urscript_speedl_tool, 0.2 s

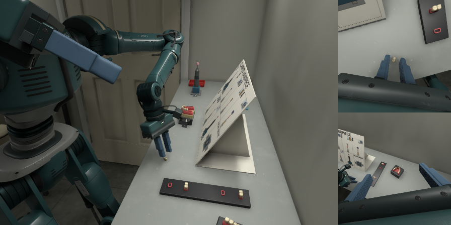R -85 84 296, 82 56 13, 29 -21 -93, 110. L -17 462 622, 23 96 -16, -64 2 -77, 23. Base. Camera 504, 0 45 89, 100 1 0

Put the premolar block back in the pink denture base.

speedl(in_tool([0.000, 0.000, 0.000, 0.00, 0.00, 0.00]), a=5) # right
rq_move(0) # right
speedl(in_tool([-0.008, 0.007, 0.044, -0.03, 0.01, 0.10]), a=5) # left
rq_move(211) # left
set_base([0.000, 0.000, 0.00])
